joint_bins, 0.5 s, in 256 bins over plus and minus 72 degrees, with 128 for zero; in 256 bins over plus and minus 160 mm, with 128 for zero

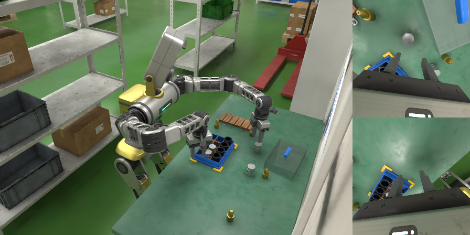R joints 117 31 -106 121 -71 77 -55, 337 -80 142, 0 1 -100, -65 -76 -1, 44. L joints 89 37 -80 78 87 -99 -95, 527 218 129, 0 1 -100, 69 -72 0, 55. Torso joints 389. Base. Camera 758 -1018 1059, -41 71 -57, 86 51 1

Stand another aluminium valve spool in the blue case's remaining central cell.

133 163 120 138 123 136 105 102 127 97 126 105 124 131 131 127 128 128 128 128
